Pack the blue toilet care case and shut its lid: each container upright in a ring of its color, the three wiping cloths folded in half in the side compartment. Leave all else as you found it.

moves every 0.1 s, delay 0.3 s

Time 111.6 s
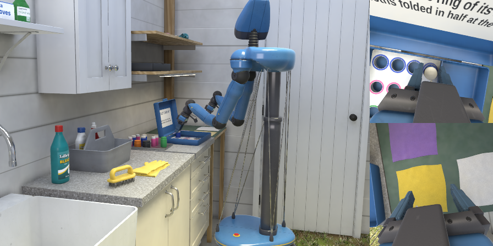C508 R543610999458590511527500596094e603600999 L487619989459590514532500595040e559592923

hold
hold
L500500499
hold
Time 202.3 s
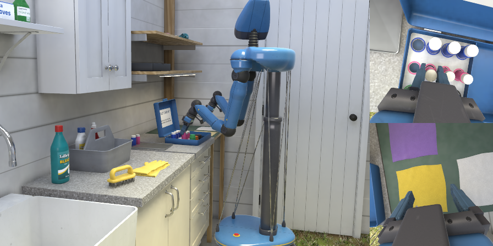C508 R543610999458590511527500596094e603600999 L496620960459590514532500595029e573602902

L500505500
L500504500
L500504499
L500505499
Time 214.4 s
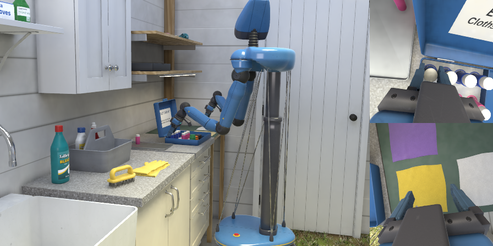C508 R542610999458590511527500596094e603600999 L475622954454588515532500595034e563599904

hold
L500500500
hold
hold
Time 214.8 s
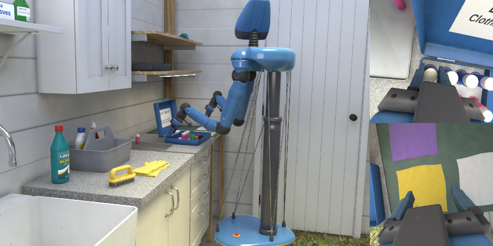C508 R543610999458590511527500596094e603600999 L475622954454587515532500595034e564599904

hold
hold
hold
L500500499500500500510
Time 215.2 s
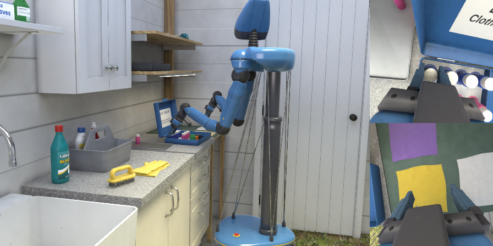C508 R543610999458590511527500596094e603600999 L474622954454588515532500595034e563599904

L500500499500500500505
hold
hold
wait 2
L500496500
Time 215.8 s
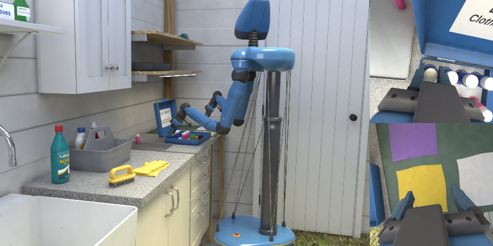C508 R543610999458590511527500596094e603600999 L475622954454588515532500595039e564599904

L500489500
L500484500
L500482500
L500481499
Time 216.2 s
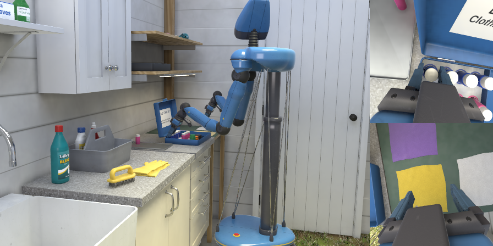C508 R542610999458590511527500596094e603600999 L474620954454588515532500595039e563599904

L499482498
L499487497
hold
hold
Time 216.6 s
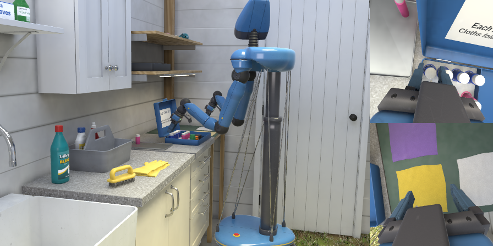C508 R543610999458590511527500596094e603600999 L474612954454587515532500595039e560598906

hold
L498499492
L495498482500500499500
L492498474500501499500
L490498469500501499500
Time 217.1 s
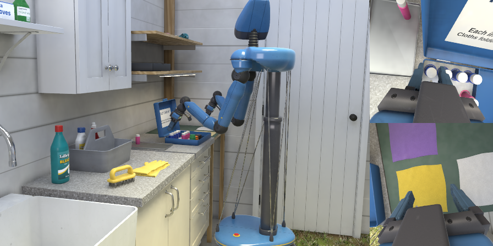C508 R543610999458590511527500596094e603600999 L474611952454588515532500595039e560598905

L487499468500501498500
L483498470
L477498476499501499500
L471499482499502499500
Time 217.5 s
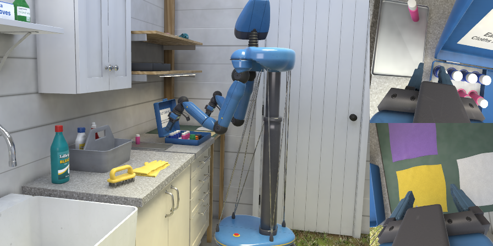C508 R543610999458590511527500596094e603600999 L470610941456588516533499595039e558598901

L467500487
L465500491500501499500
L464500497
L464500502499501500500
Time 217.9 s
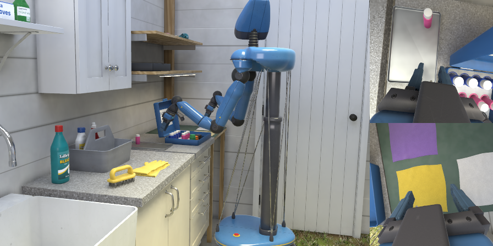C508 R543610999458590511527500596094e603600999 L458610931458589516535499594039e549594900

L464500506
L464500510
L464500512
L464500512500500500500
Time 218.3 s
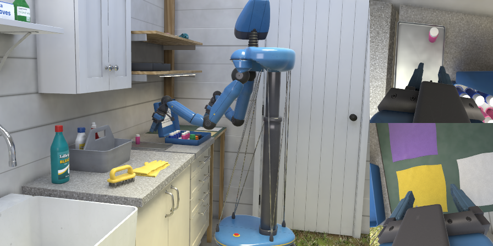C508 R542610999458590511527500596094e603600999 L442610931459590516536500593039e536587902

L467500511
L471500509
L478500507
L485501506
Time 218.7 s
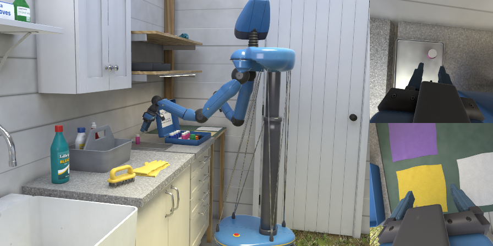C508 R542610999458590511527500596094e603600999 L426611936460590516536500593039e523575906

L492510504
L498518501
L500520500
L500518500
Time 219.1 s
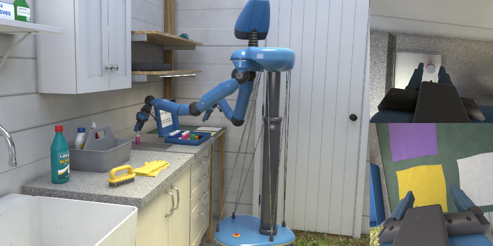C508 R542610999458590511527500596094e603600999 L417612939460590516536500593039e517567908

L501514500
L501511500
L501507500
L500503500
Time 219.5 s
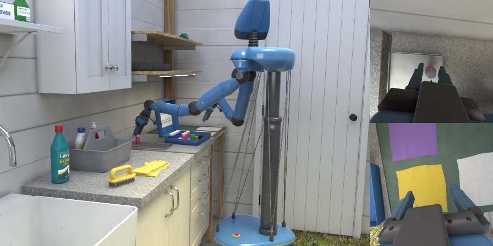C508 R542610999458590511527500596094e603600999 L417620939460590516536500593039e518568908

hold
hold
L500500500500500500485
hold
